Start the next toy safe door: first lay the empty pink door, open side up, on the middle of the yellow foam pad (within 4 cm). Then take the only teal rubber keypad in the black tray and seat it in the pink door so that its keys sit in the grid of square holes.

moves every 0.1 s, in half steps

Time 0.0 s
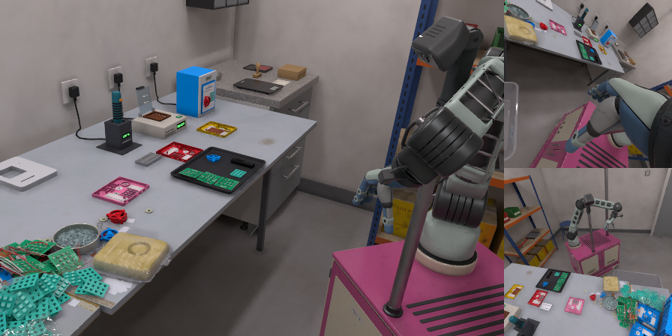C526 R562607430501600500468501595081t513490603i518589604m503590605r489590602l476588586e637553488

R502498500
Rt500499500i500502500
Rt500493497i500508496m500505498r500502499
Rt499487493i500514492m500512493r500508496l500504497
Rt500483488i500519487m500517488r500515490l499510493
Rt499486489m500512491r500516489l498515486
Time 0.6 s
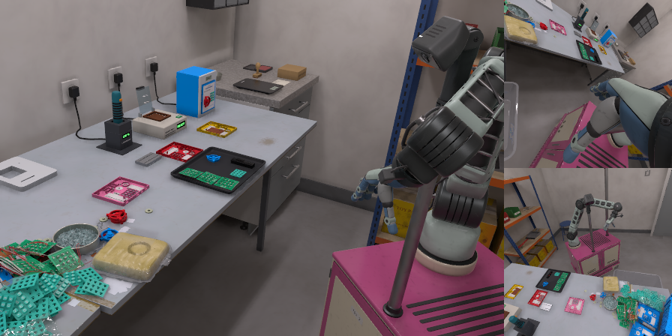C526 R562607430501600500468501595081t512477597i518601598m503601599r489598598l476591584e637553488

Ri500510491m500510492r500510492l498513488
Rt501496496i500504496r500507494
hold
Rr500503498l499503496
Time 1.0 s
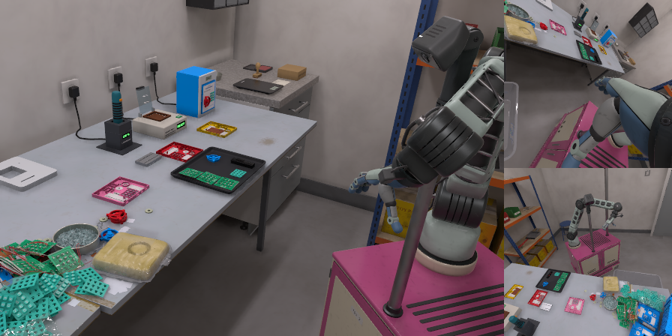C526 R562607430501600500468501595081t513469589i518610590m503610591r489610588l475603573e637553488

R504492500
R508482501500498500500
R518462505500494502500
R527440508498490502500
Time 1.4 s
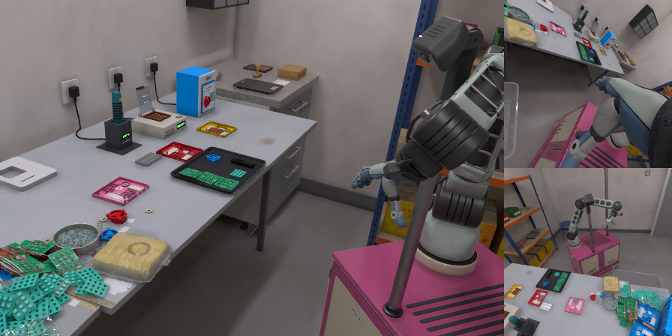C526 R564603430500600499466501594081t513469589i518610590m503611591r489611588l474604572e639552490

R535420510498488504500
R541408511498484504500
R543402513498482504500
R545400513498480504500
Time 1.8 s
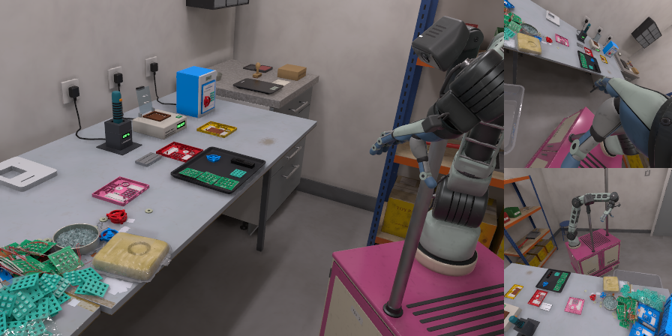C526 R572583433498600498455501589081t513469589i518610590m503611591r489611588l474604571e644548498

R543400515498478504500
R539398517498476506500
R532400524496476506500
R521400537496476506500
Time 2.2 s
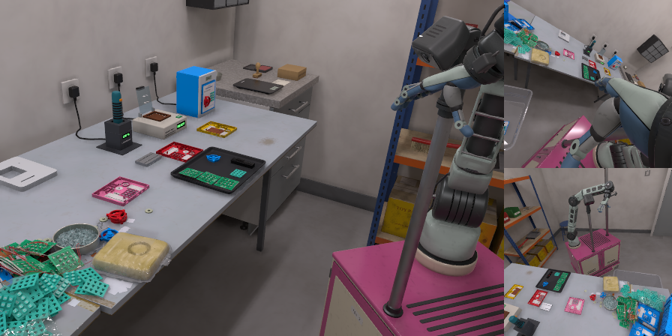C526 R580561437494600495440500580081t513469589i518610590m503611591r489611588l474604571e649544507

R504410552498476506500
R482420565498476506500
R461438575498476506500
R447460580496476506500
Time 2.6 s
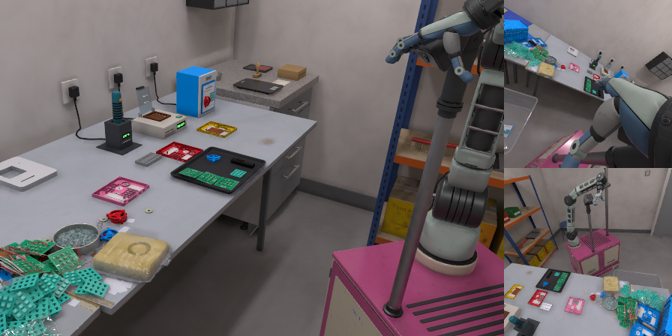C526 R577544450491599492426499567081t513469589i518610590m503611591r489611588l474604571e653541519

R435478583496476506500
R429488583498478506500
R427496577498480504500
R425502577498480504500
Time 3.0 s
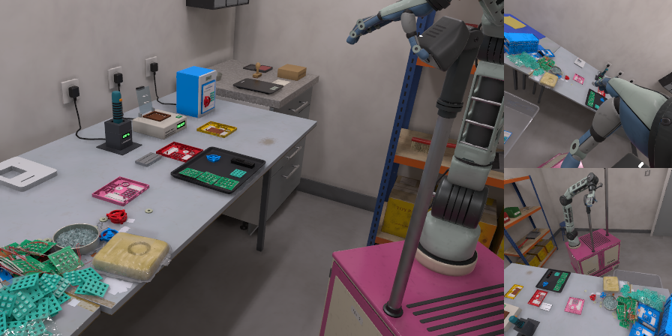C526 R562541468489599488416497554081t513469589i518610590m503611591r489611588l474605571e656540530

R423506577498480506500
R423512573498482506500
R423520571498488504500
R422528565498494502500
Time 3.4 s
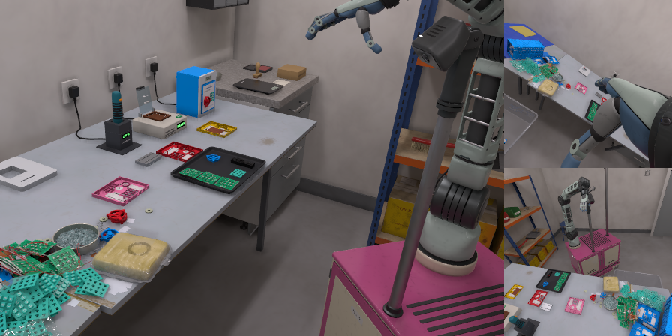C526 R545544485487598485410495542081t513469589i518610590m503611591r489611588l474605571e657540535

R420534562
R420540560
R422548555
R423554549
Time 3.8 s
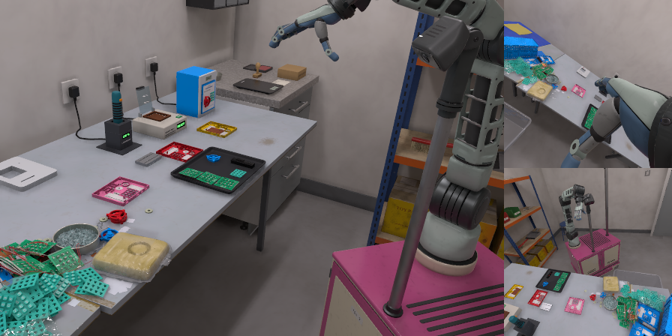C526 R528553498487598484409495541081t513469589i518610590m503611591r489611588l474605571e651540532

R423560545e464506470
R427562541
R428566535
R427570541502500500500
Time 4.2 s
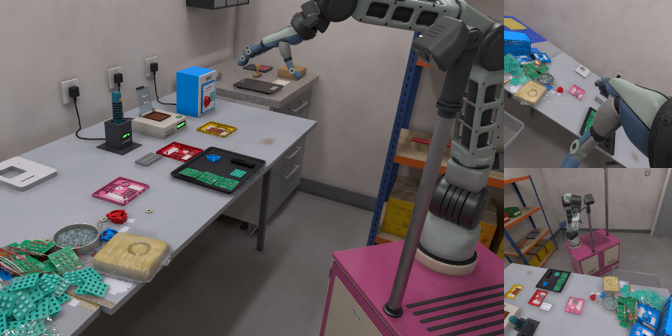C526 R511567508487598484409495542081t513469589i518610590m503611591r489611588l474605571e642542526

R428570535
R428570535
R428568535
R426570537
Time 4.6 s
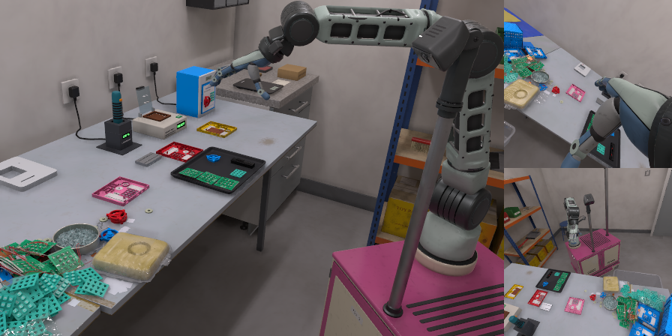C526 R494583516488598485409495541081t513469589i518610590m503611591r489611588l474605571e629546520

R428568535
R428570535
R428570537e425534489
R428570537e423538493
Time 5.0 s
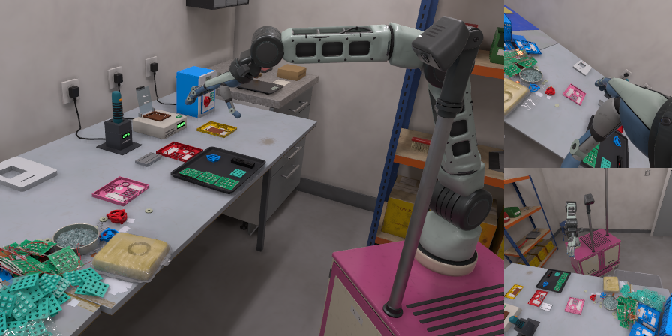C526 R478598525488598485409495541081t513469589i518610590m503611591r489611588l474605571e613552518

R428570535e424540501
R428570537e422544507
R428568537e423548511
R428568535e423550515
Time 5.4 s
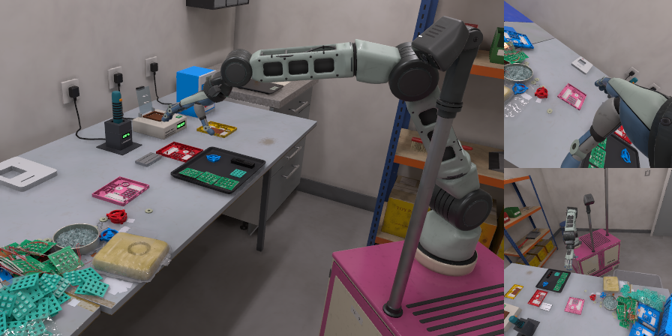C526 R462614533488598485409495542081t513469589i518610590m503611591r489611588l474605571e596562519

R428568535e423556517
R430570535e425560519
R430572531e425566521
R428574531e425572523
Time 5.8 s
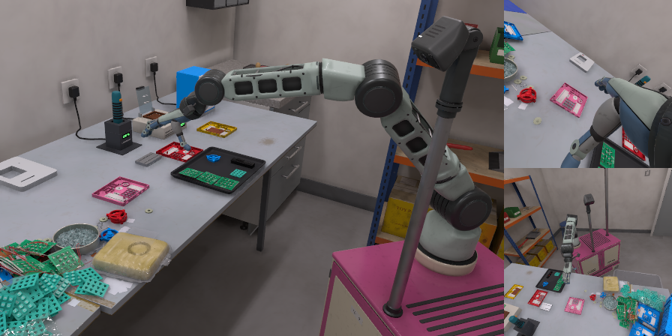C526 R446630541488598485409495542081t513469589i518610590m503611591r489611588l474605571e579575524

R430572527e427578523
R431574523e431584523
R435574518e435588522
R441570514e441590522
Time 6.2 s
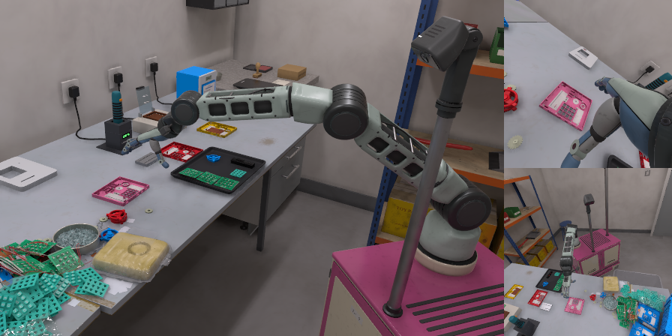C526 R430647546488598485409495542081t513469589i518610590m503611591r489611588l474605571e564593529

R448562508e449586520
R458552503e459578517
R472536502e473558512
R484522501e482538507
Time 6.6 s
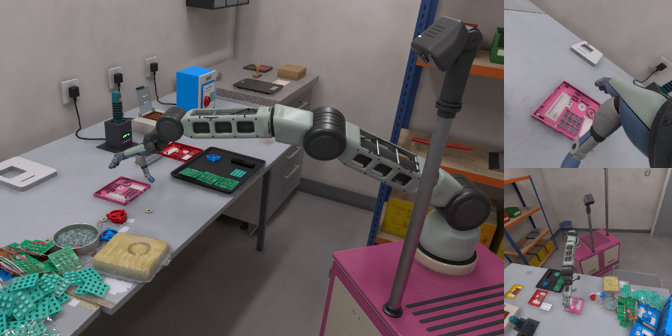C526 R421659548488598485409495542081t513469589i518610590m503611591r489611588l474605571e555610533

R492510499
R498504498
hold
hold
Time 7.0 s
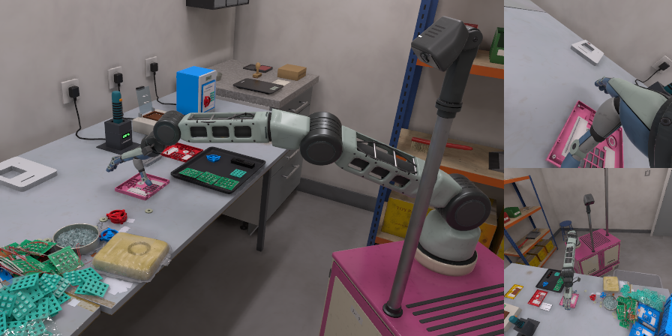C526 R419661548487598485409495542081t513469589i518610590m503611591r489611588l474605571e554612533

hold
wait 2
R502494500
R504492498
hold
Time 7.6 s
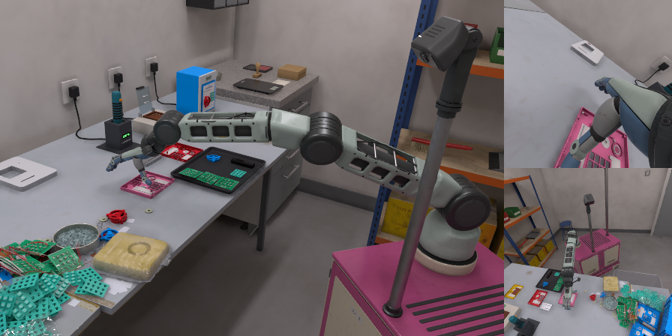C526 R419661548487598485409495542081t513469589i518610590m503611591r489611588l474605571e554612533

hold
hold
R506498504
R511498509502500498500
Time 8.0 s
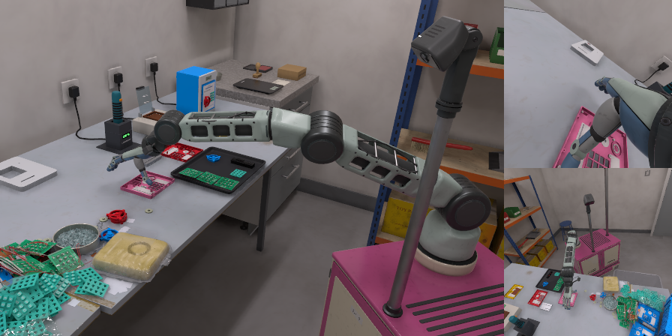C526 R420661548487598485409495542081t513469589i518610590m503611591r489611588l474605571e554611533

R515498513506500496500
R519502517508500495500
R521502517510500495500
R523500518512500493500
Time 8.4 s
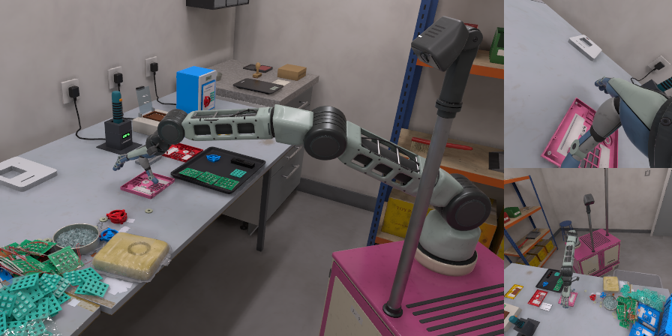C526 R424662552491599491409496541081t513469589i518610590m503611591r489611588l474605571e556608532

R523500520512500493500
R522502523512500493500
R521504519512500493500
R523504518510500495500
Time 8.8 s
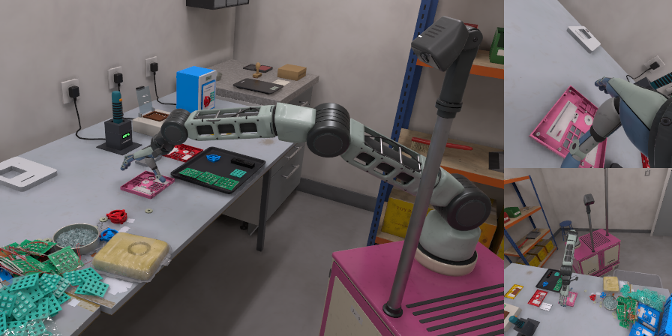C526 R429663557496600499409497541081t513469589i518610590m503611591r489611588l474605571e557605530

R519510517
R515520511
R508524505
R504520502
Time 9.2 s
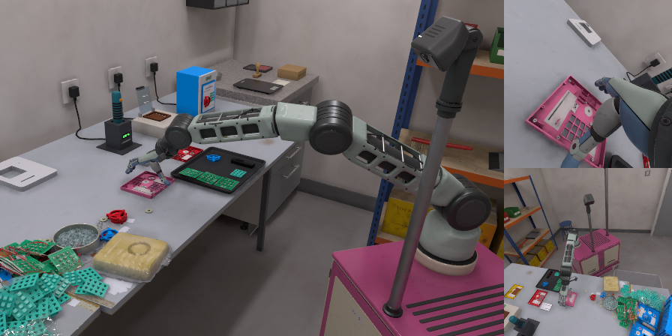C526 R431668559497600500409497541081t513469589i518610590m503611591r489611588l474605571e558603530

R502518500
R502512498
R502508498
R502504500
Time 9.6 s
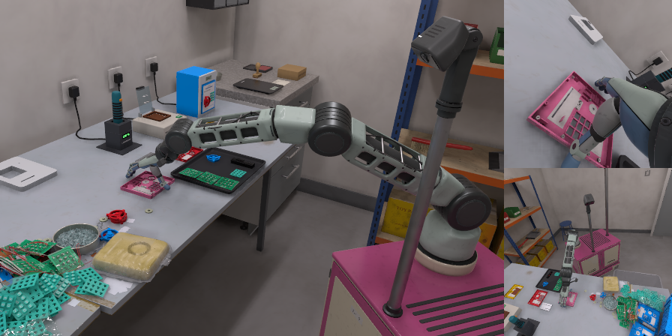C526 R431671559497600500409497541081t513469589i518610590m503611591r489611588l474605571e558604530

hold
hold
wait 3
Rt500507506i500490508m500492507r500491507l502493508
Rt500512509i500486510m500488509r500488509l502489511
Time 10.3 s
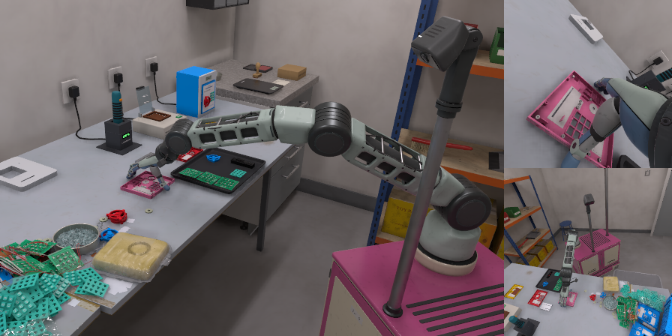C526 R431671560497600500409497541081t513472592i518605594m503607595r489607592l475601575e558604530

Ri500485510m500488509r500487509l502489510
Rt500500501i500494504m500487508r500488508l501493506
R504502498t500498498i500496501m500501498r500499500l500499501
Rt499502500i500496501r500499500
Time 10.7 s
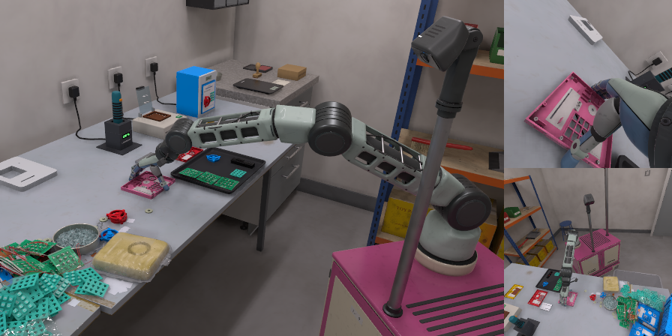C526 R431671559496600501409497541081t513472592i518598599m503599600r489598598l476593582e558604530

Rt499504502m500503497r500499500
R502500500t500509506i500496503m500497502r500499500l500497502
Ri500497502
Rt500507504
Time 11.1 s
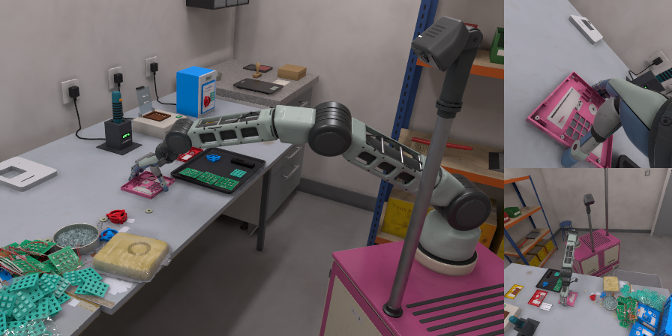C526 R431671559497600500409497541081t514477596i518600598m503599600r489599597l476590584e558604530

Rt499503501i500495503
R502496500i500493503m500497501
R502488500502500500500i500492504r500497501
R502472500t498503501m500496501
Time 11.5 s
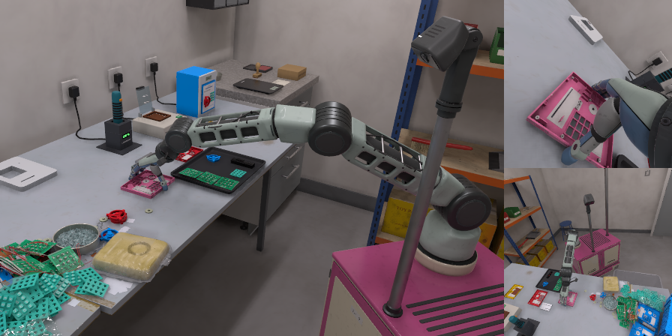C526 R431669559497600501409497541081t514478597i518600599m503599600r489599597l476590584e558604530

R502452498
R503436490500496500500t498504502i500491504m500495501
R504426474500490500500r501496502
R507426453500480500500
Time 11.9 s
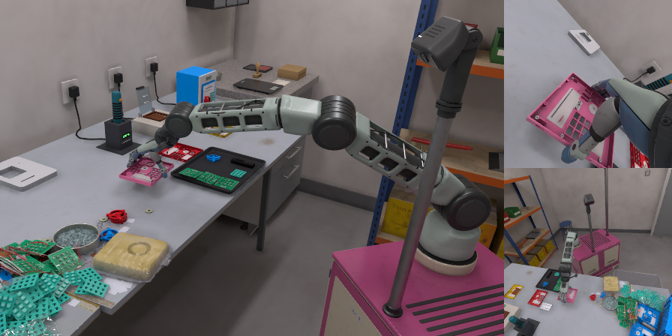C526 R431656556497600501407497536081t514480598i518600598m503599600r489599597l476590584e560600530

R509442431500470500500
R511458421500466500500t496502501m501494502r500494502
R513478419500464500500
R513488419500462500500
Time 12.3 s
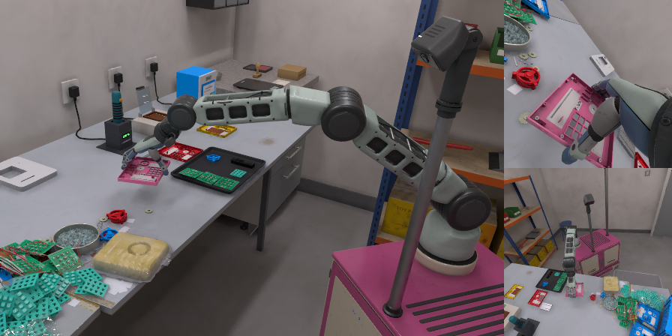C526 R433649539497600501401497510081t513479598i518600599m503599600r489598597l476590584e564593530

R511492421500464500500
R511496425500464500500t497502500i500492503
R511496429498464500500
R511494431498464500500
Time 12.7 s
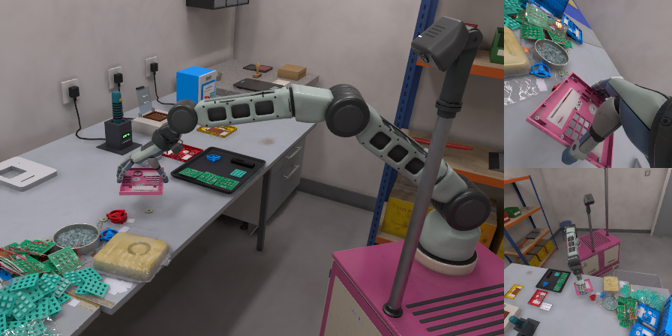C526 R435648523497600500402497483081t513479597i518599599m503599600r489598597l476590584e566591531

R509494429500464500500
R509496429500464500500
R511496429500464498500
R511496429500464498500
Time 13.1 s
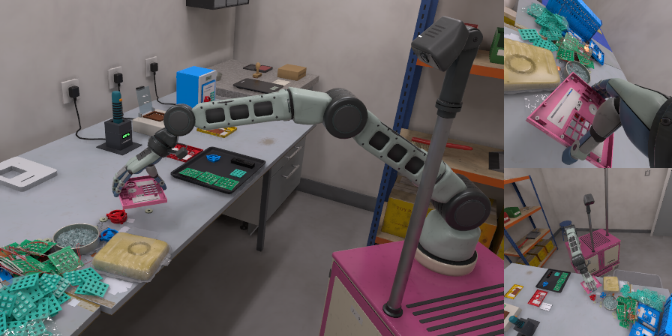C526 R437648507498600499410498456081t513479597i518599598m503599600r489598597l476590584e564593531

R511496423500464500500
R511496421500464500500
R512496417500464500500t498501500i500493503r500494503
R512498411498464500500
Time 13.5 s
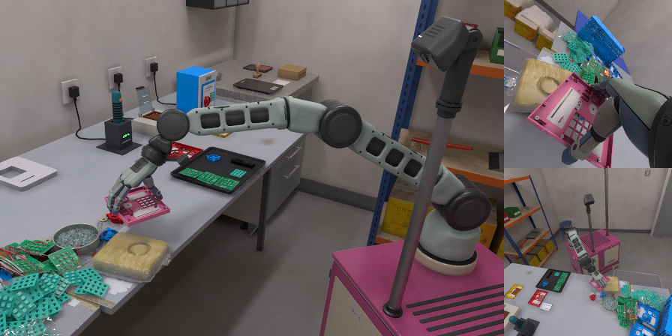C526 R439648489498600499425498434081t514478597i518599599m503598600r489598597l476590584e560599529

R514504407498466500500
R512516409500472500500r501493503
R511530423500484500500
R508540447500494500500
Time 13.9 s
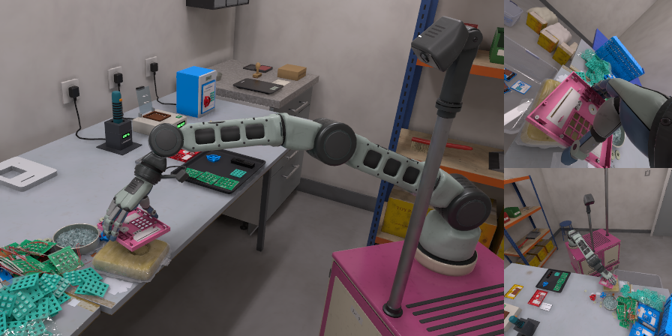C526 R441653471498600498438497422081t514478597i518599599m504598600r490598598l476590584e557609521

R506544472500498500500e499510482
R503536490
R504526496
R502514500
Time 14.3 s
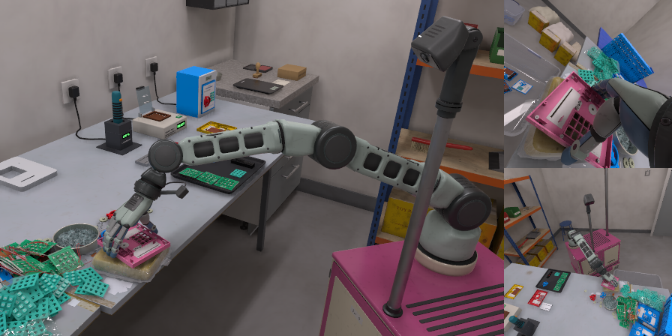C526 R441660469498600498438498421081t514478597i518599599m504598600r490598598l476590584e556610519

hold
hold
hold
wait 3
R502498502t496502501i500495503m500494502r500492503
